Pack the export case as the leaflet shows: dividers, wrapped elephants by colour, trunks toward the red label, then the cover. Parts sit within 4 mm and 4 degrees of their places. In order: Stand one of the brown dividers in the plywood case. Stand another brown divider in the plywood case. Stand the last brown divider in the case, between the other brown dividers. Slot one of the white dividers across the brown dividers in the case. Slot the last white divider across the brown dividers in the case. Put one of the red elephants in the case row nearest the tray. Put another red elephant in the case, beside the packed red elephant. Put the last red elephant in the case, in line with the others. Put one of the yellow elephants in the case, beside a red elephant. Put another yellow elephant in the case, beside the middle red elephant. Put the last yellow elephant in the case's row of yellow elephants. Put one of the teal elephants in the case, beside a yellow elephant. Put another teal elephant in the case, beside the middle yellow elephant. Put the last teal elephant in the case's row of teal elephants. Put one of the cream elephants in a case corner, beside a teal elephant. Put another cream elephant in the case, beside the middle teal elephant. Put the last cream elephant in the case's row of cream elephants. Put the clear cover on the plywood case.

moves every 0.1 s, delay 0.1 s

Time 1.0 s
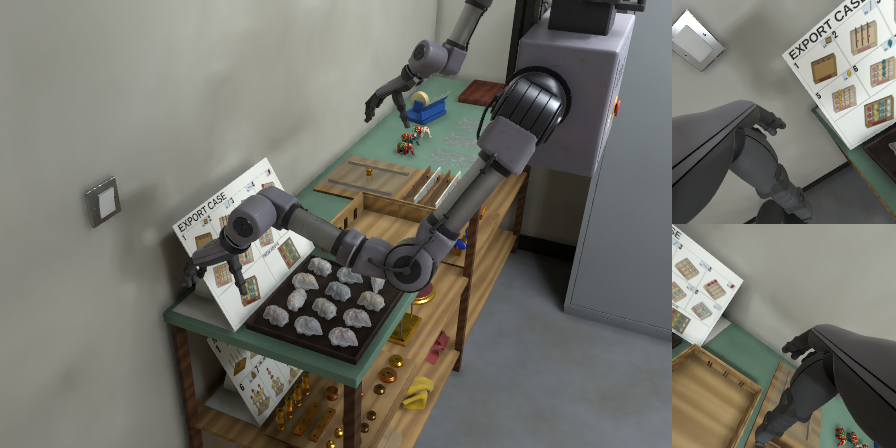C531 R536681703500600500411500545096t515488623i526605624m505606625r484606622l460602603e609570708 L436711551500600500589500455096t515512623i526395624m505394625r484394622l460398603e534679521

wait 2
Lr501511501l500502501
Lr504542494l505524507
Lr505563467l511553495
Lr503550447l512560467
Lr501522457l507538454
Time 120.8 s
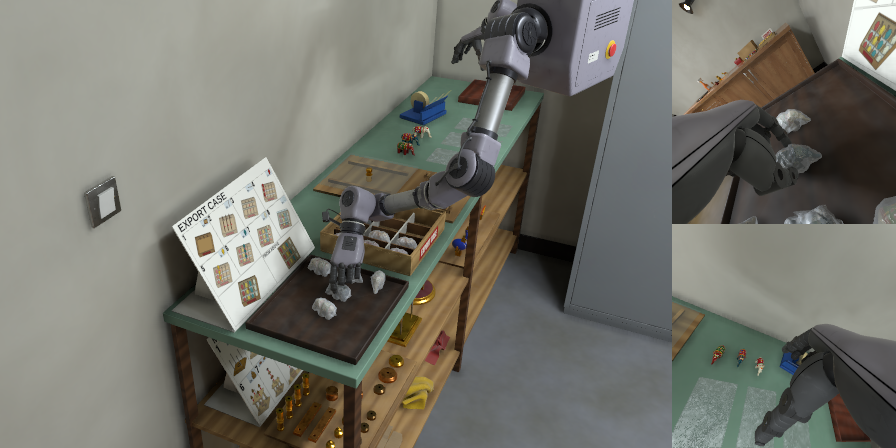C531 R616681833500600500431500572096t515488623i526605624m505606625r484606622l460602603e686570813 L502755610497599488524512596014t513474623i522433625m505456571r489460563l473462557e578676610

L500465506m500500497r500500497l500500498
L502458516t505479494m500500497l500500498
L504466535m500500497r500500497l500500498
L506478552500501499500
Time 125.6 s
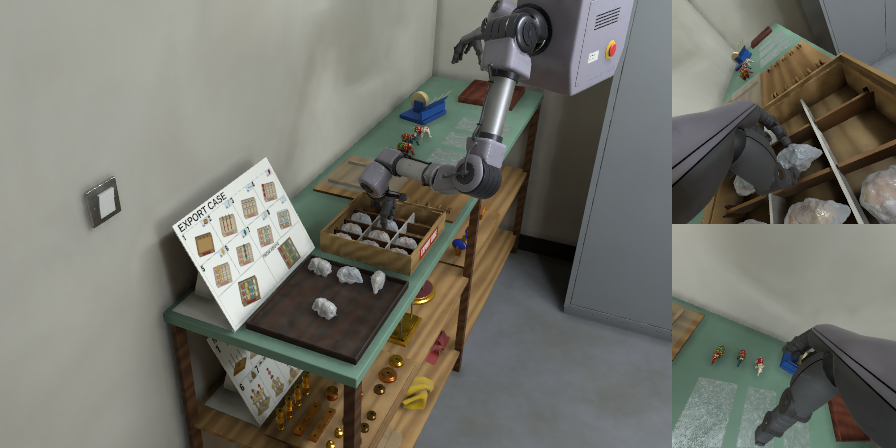C531 R616681833500600500430500572096t515488623i526605624m505606625r484606622l460602603e686570813 L537755689499600503466502406018t515475624i523430625m505455562r488457556l472460551e583681616

hold
hold
L500491500
L499481498
L494472488500499500500t500502500m500501504r500502503l500501503
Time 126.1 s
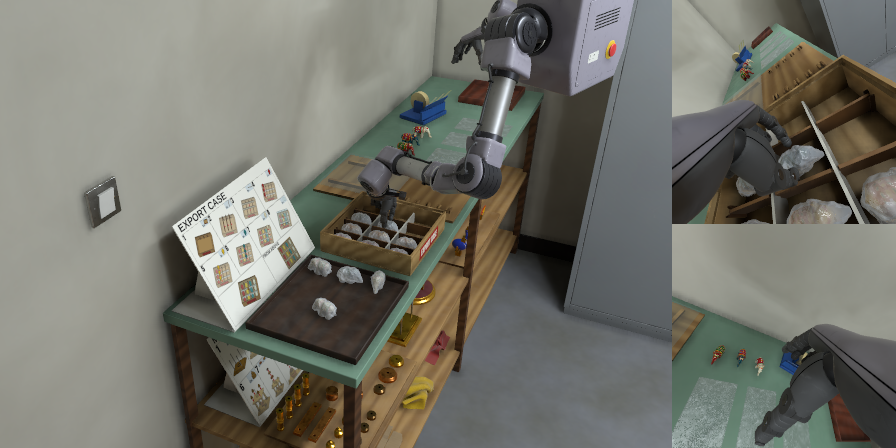C531 R616681833500600500431500572096t515488623i526605624m505606625r484606622l460602603e686570813 L537751689499600502466502406018t515476624i522431625m505455562r488457556l472460551e582679613

L489470477501498499500t500503500i500498500m500501506r500501505l500501504
L482479463502496499500t500505500i500496500m500500506r500501506l500501505
L477491452502495498500m500500506r500501506l500501505
L475499447503494498500m500500506r500501505l500501504
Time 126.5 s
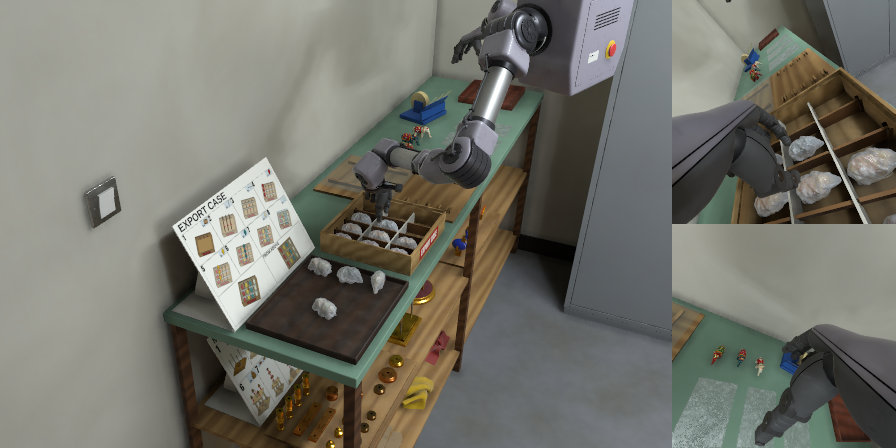C531 R616681833500600500430500572096t515488623i526605624m505606625r484606622l460602603e686570813 L530743675500600504471504404024t515480624i523427625m505456569r488458562l473462556e568658597

L473500445503493499500r500501504l500501503
L473500445502493499500r500501502
L473500446502494499500
L473500446503494499500
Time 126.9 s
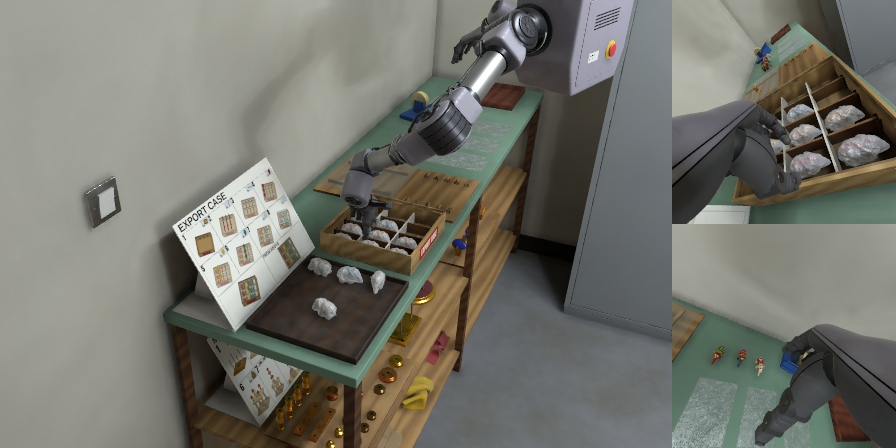C531 R616681833500600500430500572096t515488623i526605624m505606625r484606622l460602603e686570813 L518743652501600508481508402025t515481624i523427625m505456574r489460566l473462559e554637593

L474500448503494499500
L477503453502494499500
L479507458502495499500
L488512473
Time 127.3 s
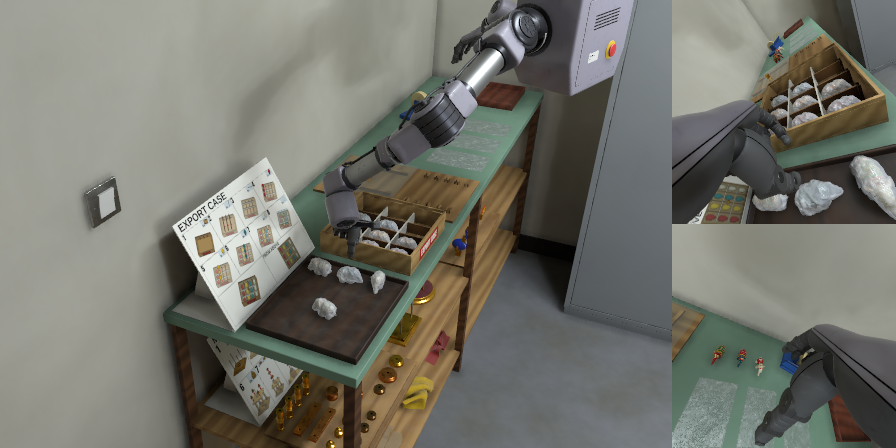C531 R616681833500600500430500572096t515488623i526605624m505606625r484606622l460602603e686570813 L508744631501599512489512401025t515481624i523427625m505456574r489460566l473462559e554639594

L495515487
L498511496
hold
L499500499
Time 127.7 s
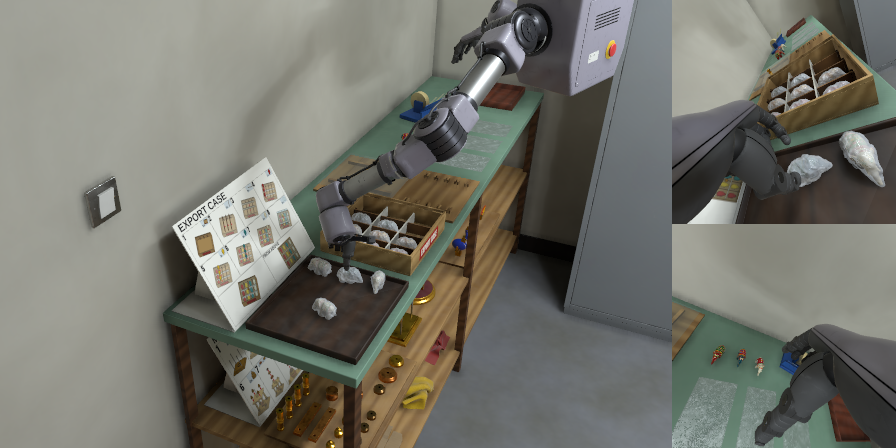C531 R616681833500600500431500572096t515488623i526605624m505606625r484606622l460602603e686570813 L507748628501599512489512401025t515481624i523427625m505456574r489460566l473462559e556646597

hold
L500502500
L500508499
L501515498
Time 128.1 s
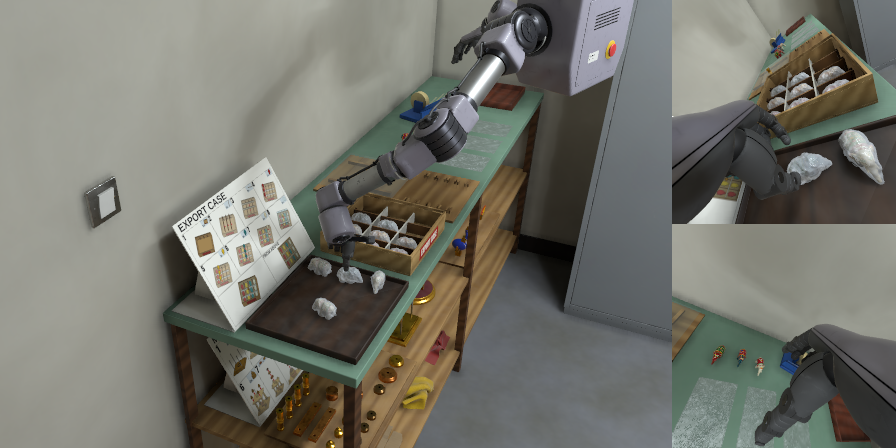C531 R616681833500600500430500572096t515488623i526605624m505606625r484606622l460602603e686570813 L506749627501599512489512401025t515481624i523427625m505456574r489460566l473462559e556648597

L502518499
L501517499t500499500
L500511500t500496500i500504500
L500505500
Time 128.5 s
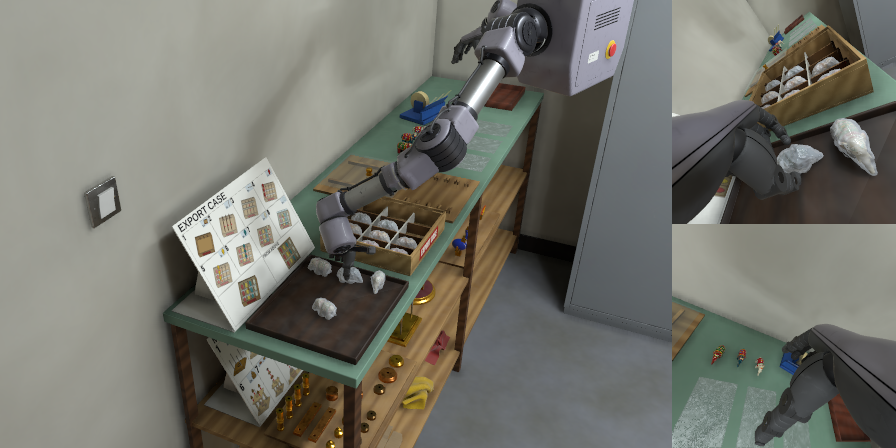C531 R616681833500600500431500572096t515488623i526605624m505606625r484606622l460602603e686570813 L507756627501599512489512401023t515480624i523427625m505456574r489460566l473462559e558655602

Lt500496500
Lt500497500i500504500
Lt500497500
Lt500497500i500499500
Li500503500
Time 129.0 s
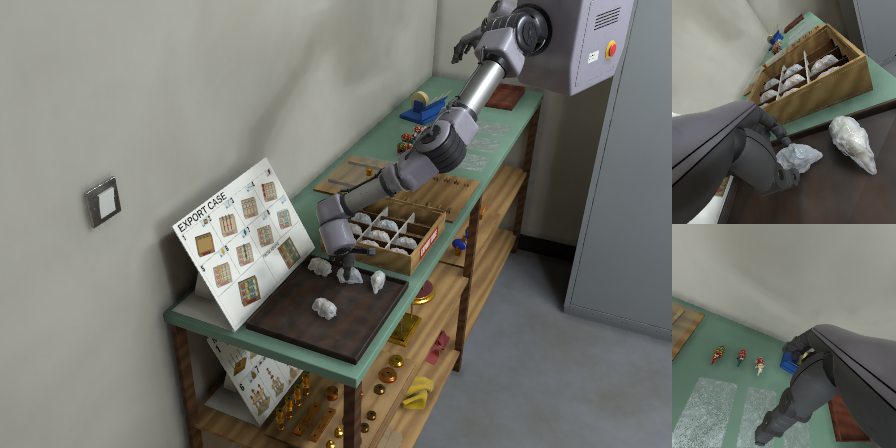C531 R616681833500600500430500572096t515488623i526605624m505606625r484606622l460602603e686570813 L507756627501599512489512401017t515475624i522430625m505456574r489460566l473462559e558656602

Lt501489498i499512497m500500498r500500498l500500498
L500498500t501482495i498521493m500500497r500500497
L499490500t502479494i498521492m500500497r500500497l500500497
L499479501t503478493i498521492m500500497r500500497
L501465505i498521493m500500497r500500497l500500498
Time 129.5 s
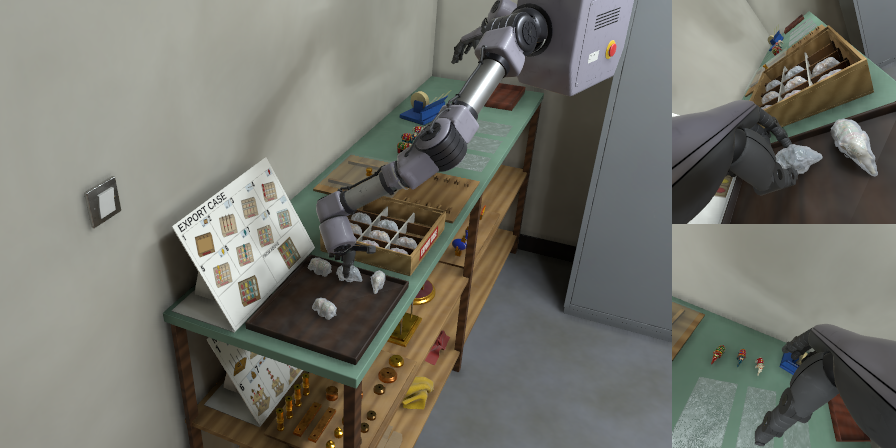C531 R616681833500600500430500572096t515488623i526605624m505606625r484606622l460602603e686570813 L507752627501599512489512401014t513474624i522434625m505456570r489460562l473462556e557650599

L504458514500501500500t505478493m500500497r500500497l500500498
L510465533499503500500m500500497r500500497l500500498
L515480551499504499500
L520491560499505499500t505479494m500500497r500499497l500499498
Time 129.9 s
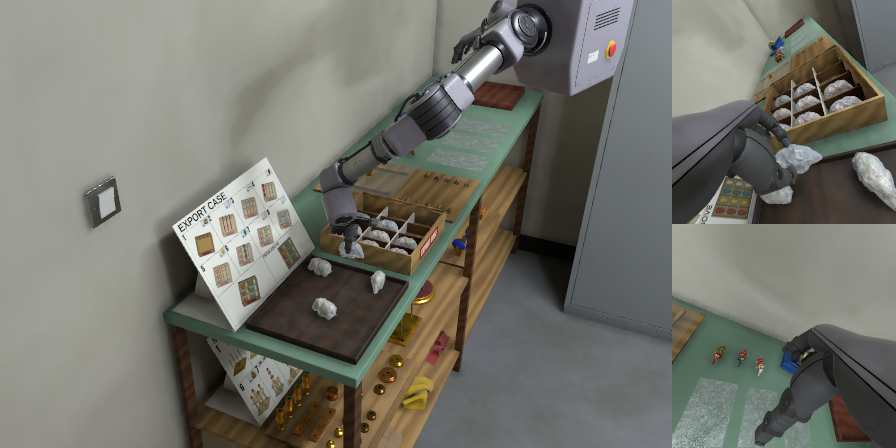C531 R616681833500600500431500572096t515488623i526605624m505606625r484606622l460602603e686570813 L510738640501600510486510401014t513474624i522433625m505456567r489460559l473462554e549629595

L519497560498506500500
L520499561498506501500i498522492m500500497l500499498
L522500559499505501500t505479494m500499498r500499499
L529499556499505501500
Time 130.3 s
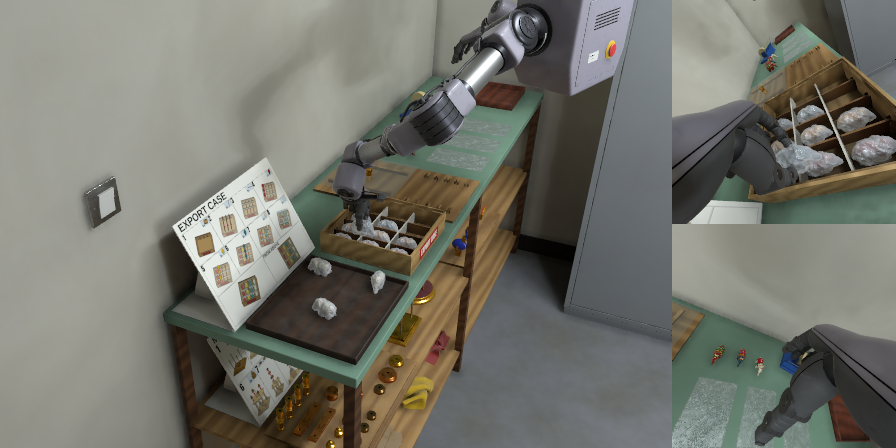C531 R616681833500600500431500572096t515488623i526605624m505606625r484606622l460602603e686570813 L519738665502600507478507403014t513474624i522433625m505456563r488459556l473461552e555641594

L537499550498505502500r500498499l500499499
L546500535498505502500
L554500519498505502500
L556500505499504501500
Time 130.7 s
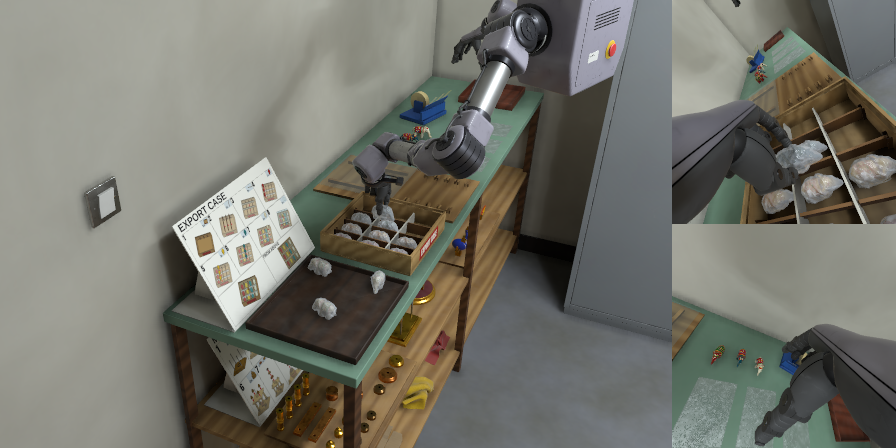C531 R616681833500600500431500572096t515488623i526605624m505606625r484606622l460602603e686570813 L539737681500600504470503405015t514474624i522434625m505455563r488457555l472460551e571658595

L550501497499503501500
L538504495
L526506497500501500500
L512504498
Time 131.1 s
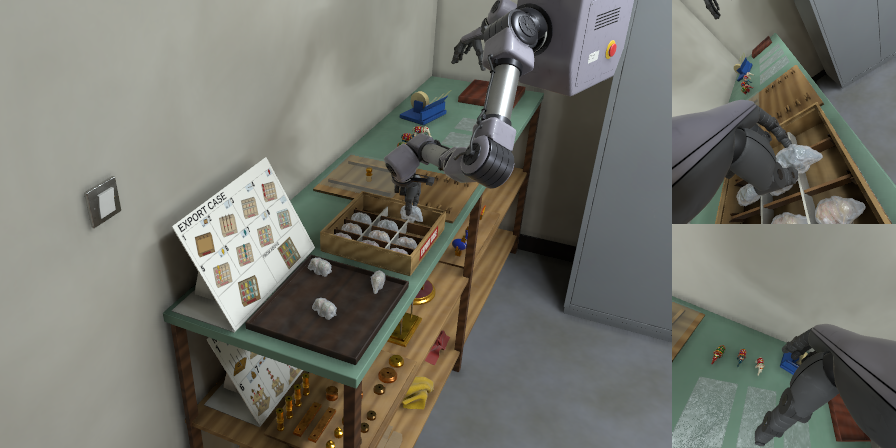C531 R616681833500600500431500572096t515488623i526605624m505606625r484606622l460602603e686570813 L555739680499600503468502405015t514474624i522434625m505455563r488457555l472460551e585661592

L503501499t505478493l500499500
hold
hold
L500506500
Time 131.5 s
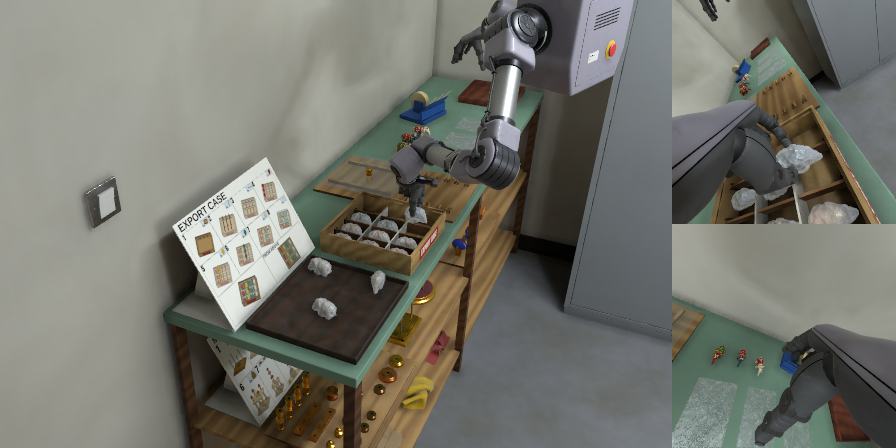C531 R616681833500600500431500572096t515488623i526605624m505606625r484606622l460602603e686570813 L556739679499600503467502406015t514474624i522434625m505455563r488457555l472460551e586661592

L500513500
L501518500
L500521500499499500500
L500522500
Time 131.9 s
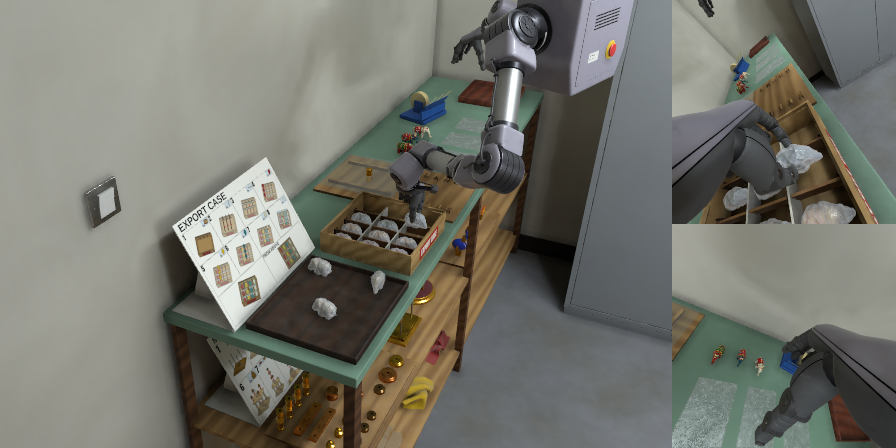C531 R616681833500600500431500572096t515488623i526605624m505606625r484606622l460602603e686570813 L556746679499600502468502405015t514474624i522433625m505455563r488457555l472459551e591668596

L501522501
L500518500500500500500
L500515500t504483496i498516495
L500508499t501494499i499506499
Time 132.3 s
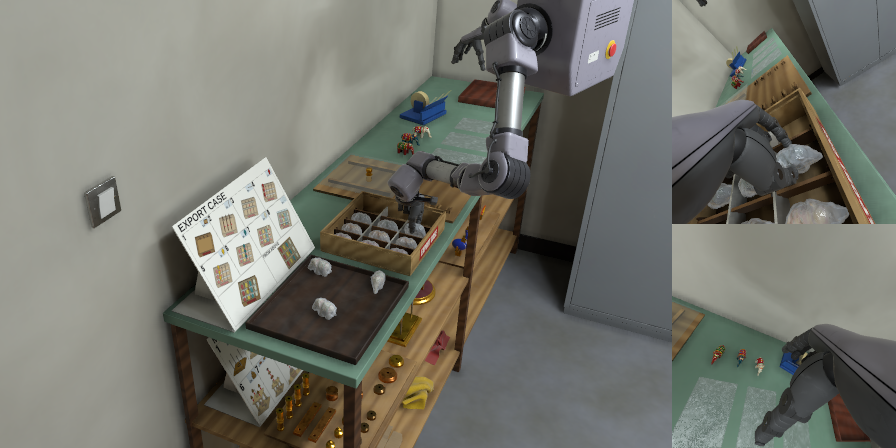C531 R616681833500600500431500572096t515488623i526605624m505606625r484606622l460602603e686570813 L557754679500600502468502405015t514474624i522433625m505455563r488457555l472459551e596673602

L500504499t500501500i500499500
hold
Lt500501500
Li500500499
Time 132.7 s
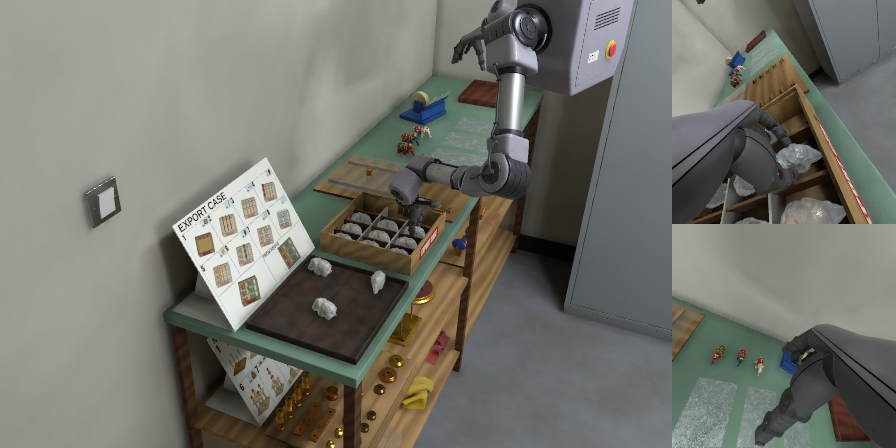C531 R616681833500600500431500572096t515488623i526605624m505606625r484606622l460602603e686570813 L557755679500600502468502405017t514475624i522431626m505455563r488457555l472459551e596674602

Lt500503500i500498500
hold
Lt500504500
L500498500t500504500i500501500
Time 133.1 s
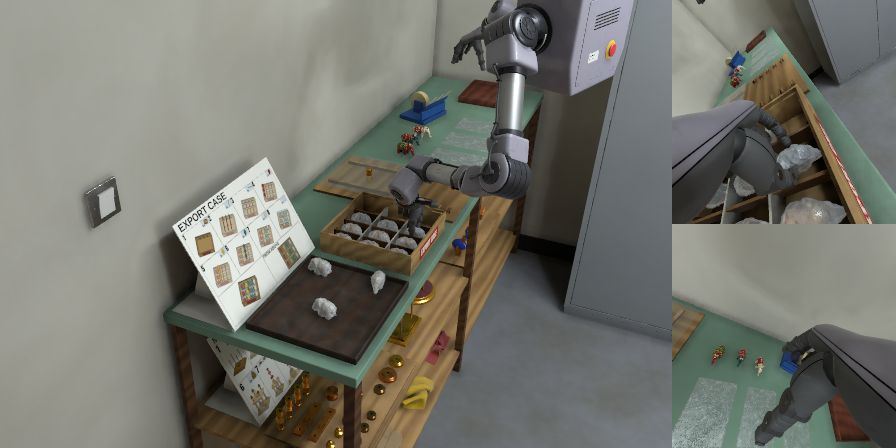C531 R616681833500600500431500572096t515488623i526605624m505606625r484606622l460602603e686570813 L557755679500600502468502405018t514476624i523430625m505455563r488457555l472459551e596674602

L500491500t500504500i500501500
L499482498500501500500t500504500
L494474490501504500500t500501500i500499500m500501504r500502503l500501503
L489471479501510499500t500501500i500497500m500502507r500501505l500501504
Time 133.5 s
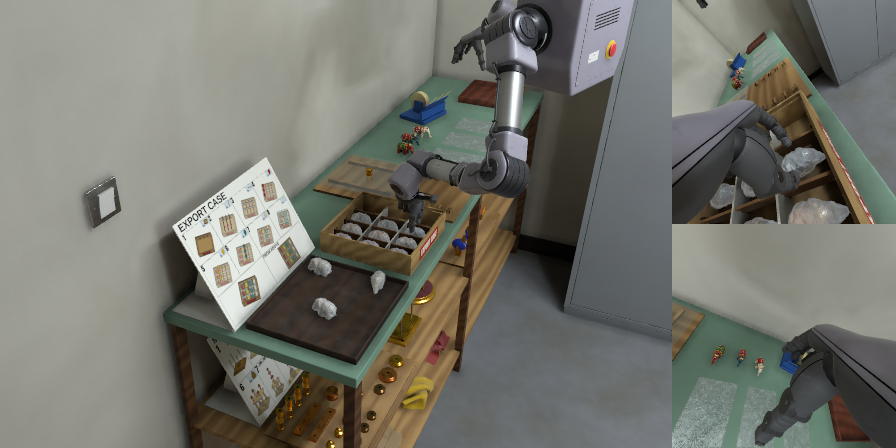C531 R617681833500600500430500572096t515488623i526605624m505606625r484606622l460602603e686570813 L556749678499600503466502406022t514480624i523430625m505455564r488457556l472460551e591668597

L482479465502521498500t500501501i500496500m500502508r500501505l500501504
L477491455503531498500m500500506r500501506l500501504
L472497450503535497500m500499504r500501505l500501504
L472499450503535496500t501500500r500501504l500501503
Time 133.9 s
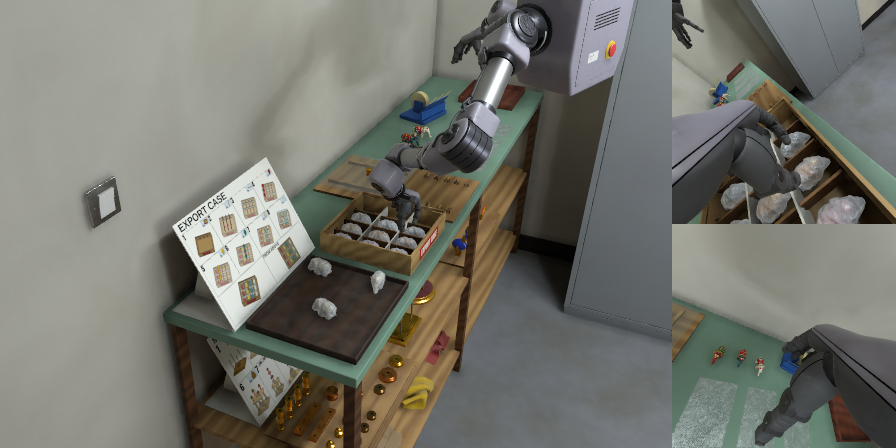C531 R616681833500600500430500572096t515488623i526605624m505606625r484606622l460602603e686570813 L547743660503600505432506427024t514481625i523426625m505456572r489459563l473461557e564647591

L473499451503536496500m500500502l500501502
L473500450502537496500r500501501
L472501449501537496500
L473502450500536496500r500500501
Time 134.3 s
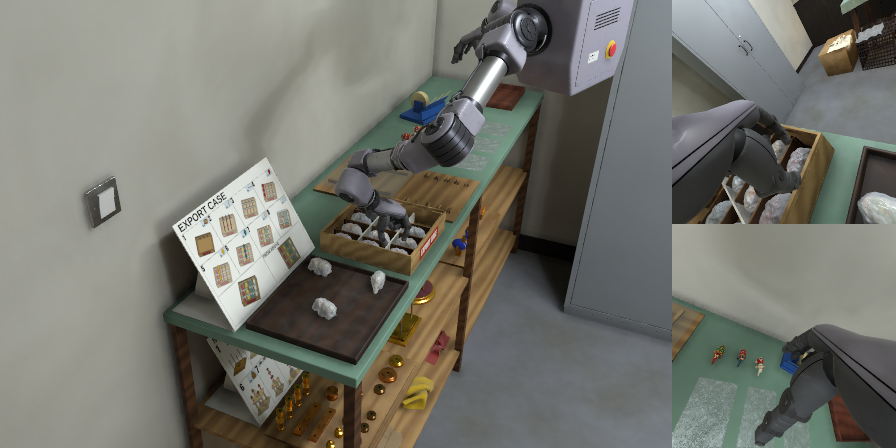C531 R616681833500600500431500572096t515488623i526605624m505606625r484606622l460602603e686570813 L535743639511599505405512470024t515481624i523426625m505456574r489460566l473462559e559651597

L476504454499532496500
L480508461498527496500
L488513474499517498500
L495515488499507499500
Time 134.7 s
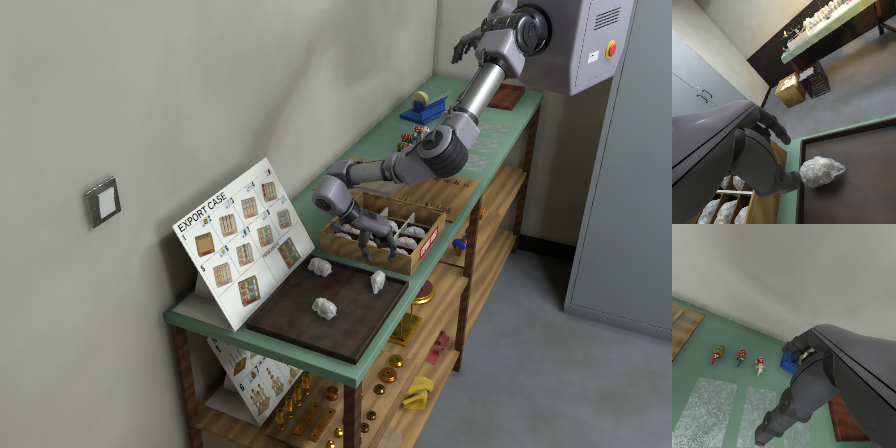C531 R616681833500600500431500572096t515488623i526605624m505606625r484606622l460602603e686570813 L527745623517599500402517507024t515481624i523426625m505456574r489460566l473462559e560662606

L499511495
hold
hold
hold
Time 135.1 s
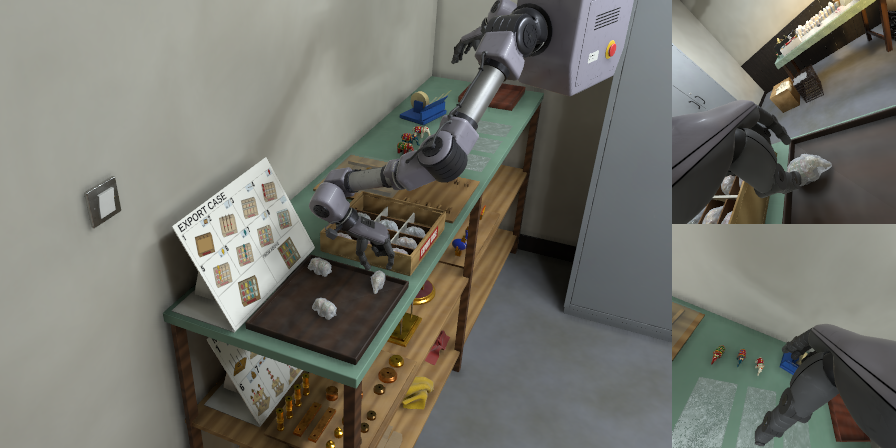C531 R616681833500600500430500572096t515488623i526605624m505606625r484606622l460602603e686570813 L527748622517599499402517508024t515481624i523426625m505456574r489460566l473462559e560665609

L499509500
L498517500
L500519502500501500500
L500517501t500498500i500501500
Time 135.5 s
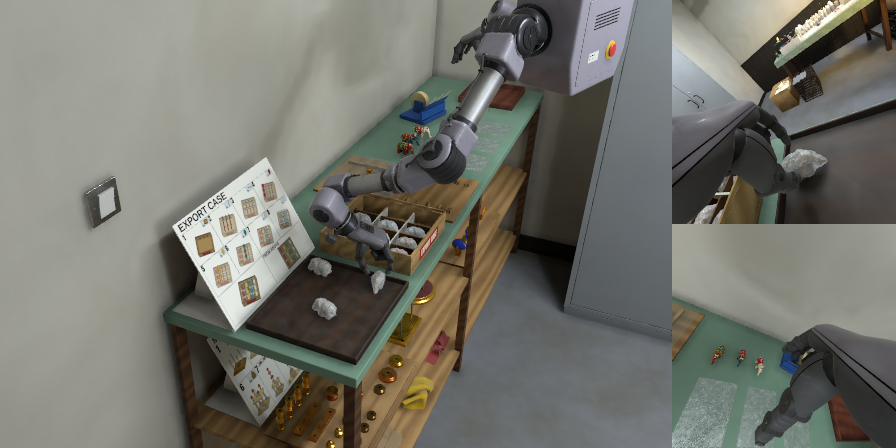C531 R616681833500600500431500572096t515488623i526605624m505606625r484606622l460602603e686570813 L526753622517598499402517509024t515481624i523426625m505456574r489460566l473462559e561670614

L500511500t500495500i500505500
L500505500
Lt500495500i500505500
Lt500496500i500499500
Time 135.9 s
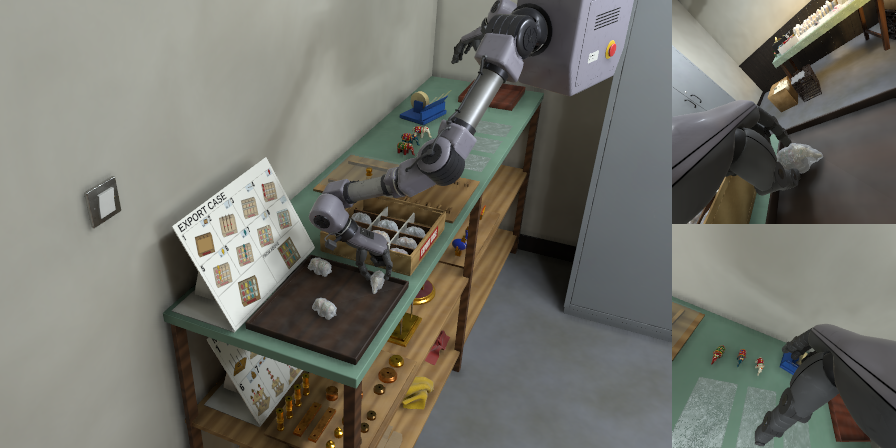C531 R616681833500600500430500572096t515488623i526605624m505606625r484606622l460602603e686570813 L526756622517599499402517509017t515476625i522431626m505456574r489460566l473462559e561672617

L500500500t500497499i500503499
Lt501489497i499512497m500500498r500500498l500500499
Lt501482495i498521494m500500497r500500497l500500497
Lt502479494i498522493m500500497
L500498500t503478494i498521493m500500497r500500497
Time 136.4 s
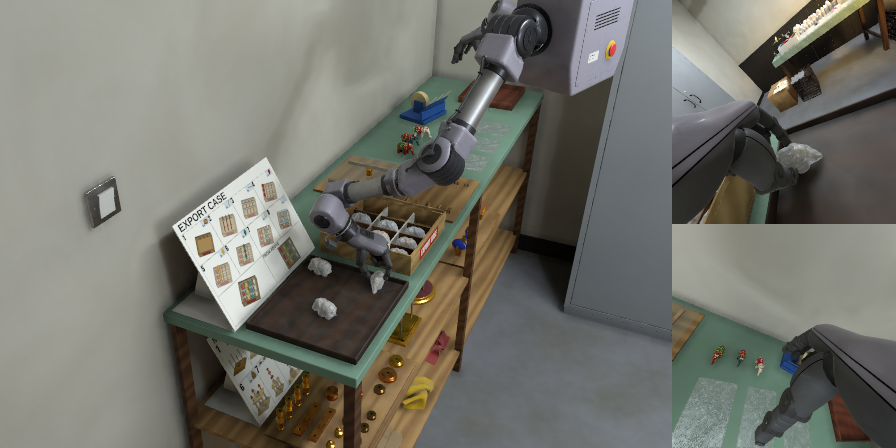C531 R616681833500600500431500572096t515488623i526605624m505606625r484606622l460602603e686570813 L526756622517599498402517509015t514474624i522433625m505456572r489460564l473462557e561672617

L500490500t504477493i498521493m500500497r500500497l500500498
L500480500500499500500t505477493m500500497l500500498
L500466504500497501500m500500497r500500497l500500498
L503459512500493501500m500500497l500499498
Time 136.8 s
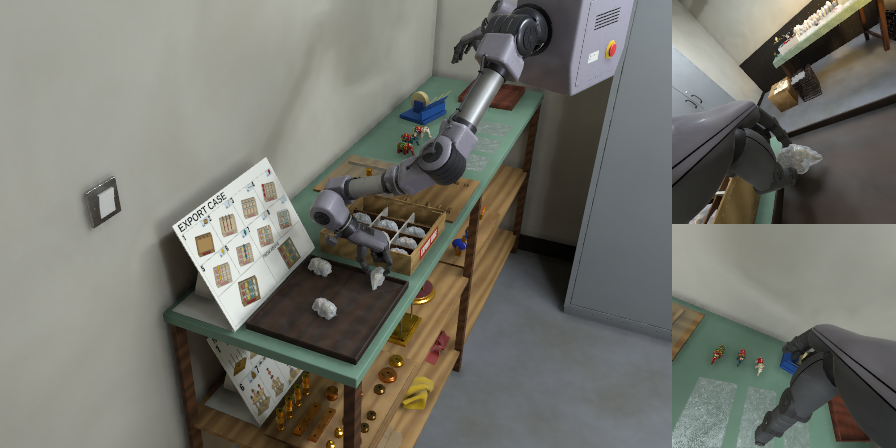C531 R616681833500600500430500572096t515488623i526605624m505606625r484606622l460602603e686570813 L526751622516599499402517508014t513474624i522433625m505456568r489460561l473462555e560665609

L510465529500482501500
L517476546501471501500t505478493m500500497r500499497l500499498
L521488555501464501500
L521496557501462501500
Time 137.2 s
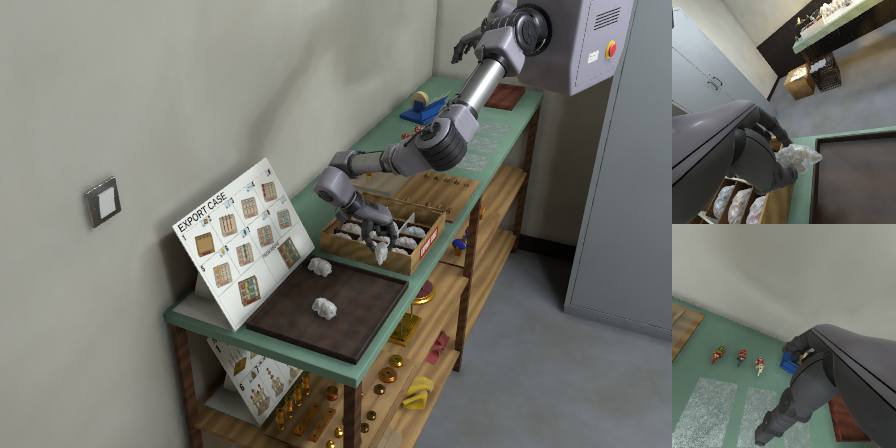C531 R616681833500600500431500572096t515488623i526605624m505606625r484606622l460602603e686570813 L531738636513599502403513479014t514474624i522433625m505456565r488459557l473461552e557648598

L521499558501462501500i498522492m500499498r500499499l500499499
L521499558501462502500
L521500559500462502500
L521501557500463502500
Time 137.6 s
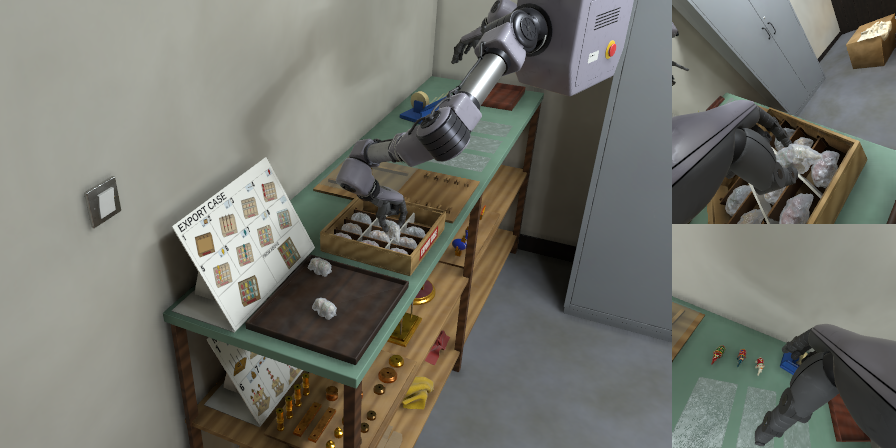C531 R616681833500600500431500572096t515488623i526605624m505606625r484606622l460602603e686570813 L540738660507600507428510431015t514474624i522433625m505455563r488458556l472460551e559645594

L520500556501466502500
L517499550501473501500
L512498539501483501500
L508499527501492501500
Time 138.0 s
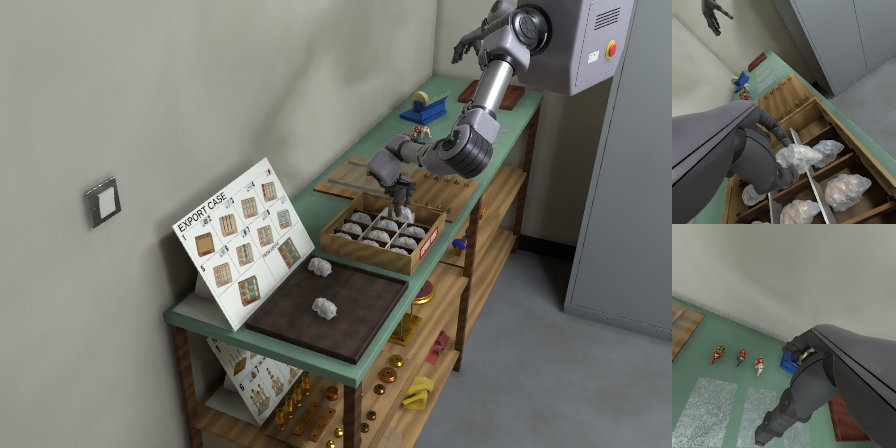C531 R616681833500600500430500572096t515488623i526605624m505606625r484606622l460602603e686570813 L548738682503600508464509407015t514474624i522433625m505455562r488458556l472460551e577662595

L503499513
Lt506478493r500499500
hold
hold
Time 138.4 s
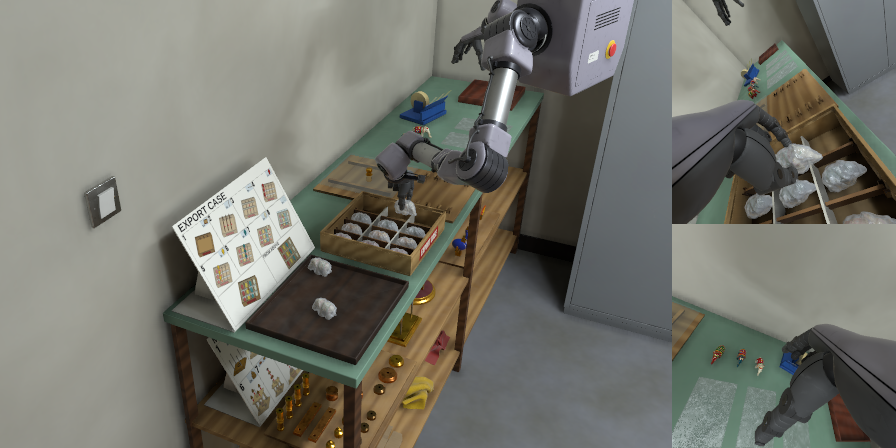C531 R616681833500600500430500572096t515488623i526605624m505606625r484606622l460602603e686570813 L549738687502600509467509406015t515474624i522433625m505455562r488457556l472460551e581666598

hold
B496492499
B490478498
B485467497
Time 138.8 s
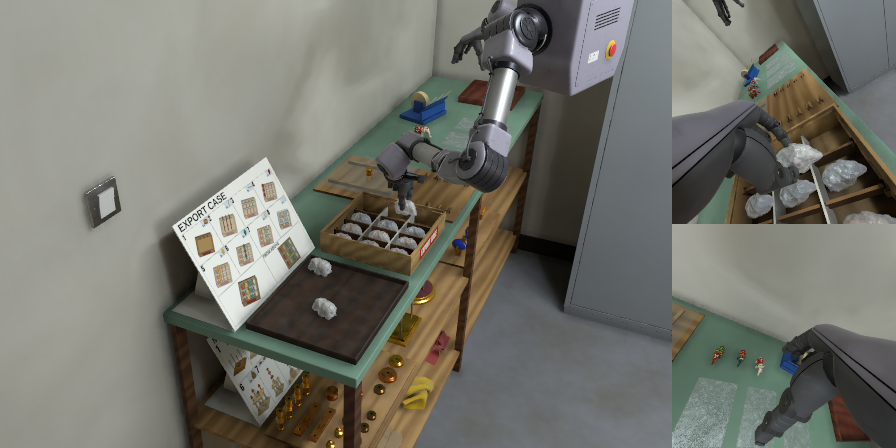C531 R618681833500600500431500572096t515488623i526605624m505606625r484606622l460602603e690570814 L550737687501600509467509406015t515474624i522433625m505455562r488457556l472460551e584666599

L503501502 B484465497
B488474498
hold
hold
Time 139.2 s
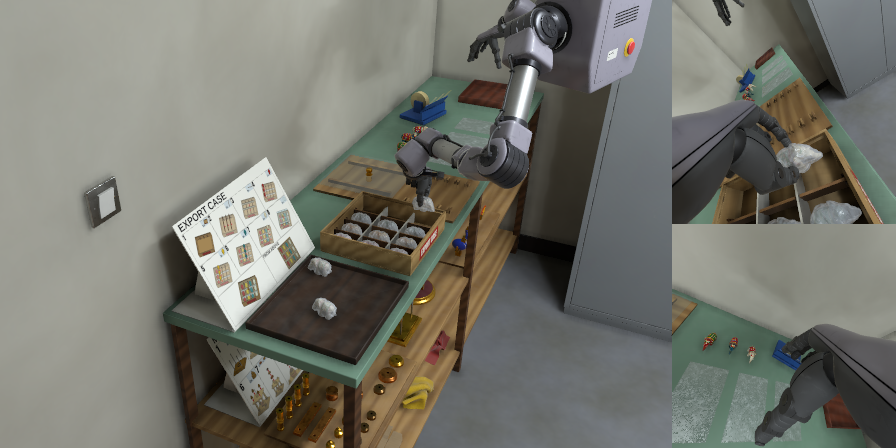C531 R633681839500600500431500573096t515488623i526605624m505606625r484606622l460602603e703570818 L565738693502600509466509406015t515474624i522433625m505455562r488457556l472460551e596666604

hold
hold
hold
hold
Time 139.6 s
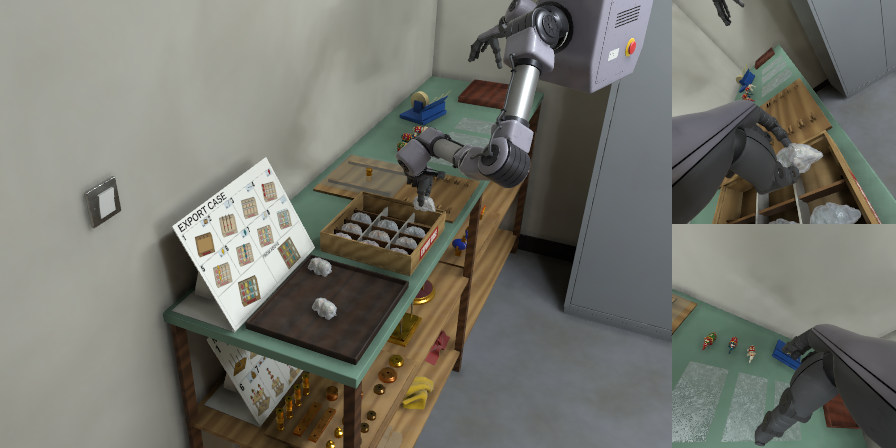C531 R632681838500600500431500572096t515488623i526605624m505606625r484606622l460602603e702570817 L564738693502600509466509406015t515474624i522433625m505455562r488457556l472460551e595666603

hold
L500509500
L501519500
L502525501
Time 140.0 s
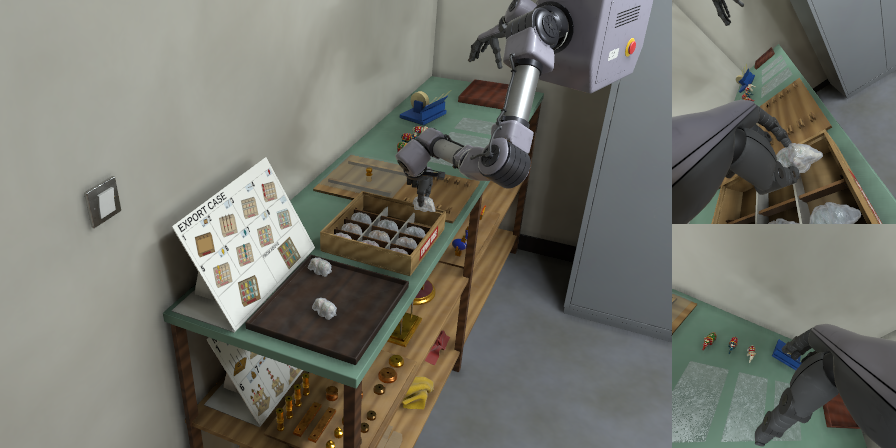C531 R632681838500600500431500572096t515488623i526605624m505606625r484606622l460602603e702570817 L563740693502600509466509406015t515474624i522433625m505455562r488457556l472460551e598669606

L501527500
L500525500
L500522500t502483496i498517495
L500512500t501494499i500506499
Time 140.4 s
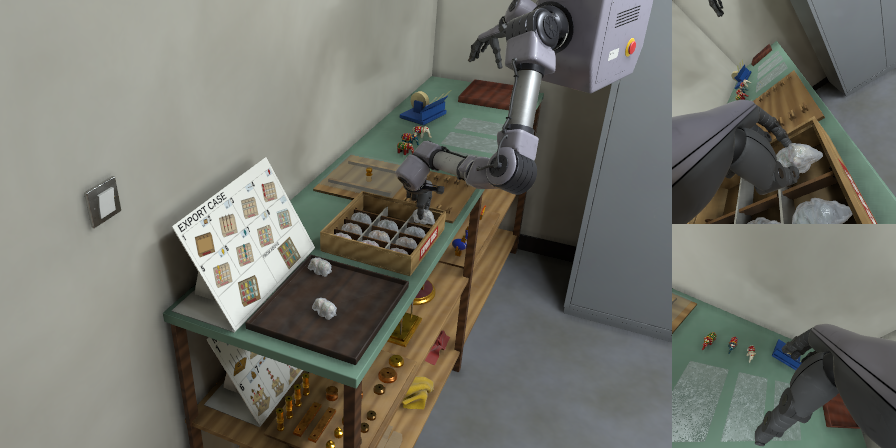C531 R632681838500600500431500572096t515488623i526605624m505606625r484606622l460602603e702570817 L564751693502600509466509406015t515474624i522433625m505455562r488457556l472460551e603677612

L499504499t500501500i500499500
hold
L499499500i500499500
L500498500t500501500
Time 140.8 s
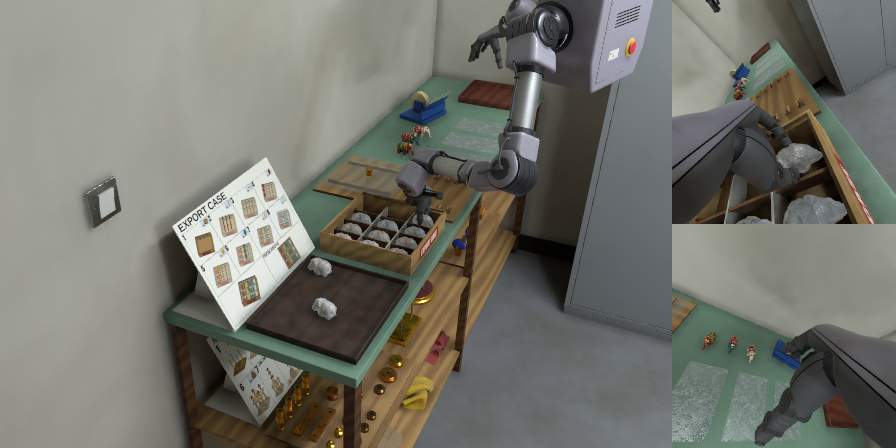C531 R632681838500600500431500572096t515488623i526605624m505606625r484606622l460602603e702570817 L564753693502600509466509406017t515475624i522431626m505455562r488457556l472460551e603677613

L500497499t500504500i500497500m500501503r500501503l500501502
Lm500501506r500501505l500501504
Lm500500507r500501505l500501504
Lm500500506r500501505l500501505
